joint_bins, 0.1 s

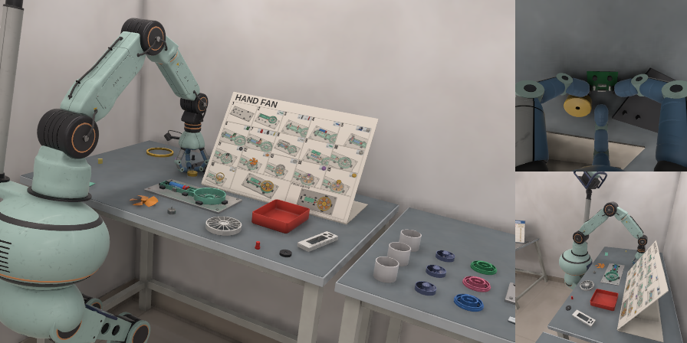R joints 2 32 94 1 43 10, 509 -18 4, 0 0 -100, 98 -21 0, 32, tips 0 -24 132, 22 14 132, -19 11 131. Torso joints 168. Base. Camera -1092 -1137 646, 84 44 -30, 49 -87 9

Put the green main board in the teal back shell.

128 127 128 128 129 128 52 128 128 128 128 128 128 128 128 128 128 128 128 128
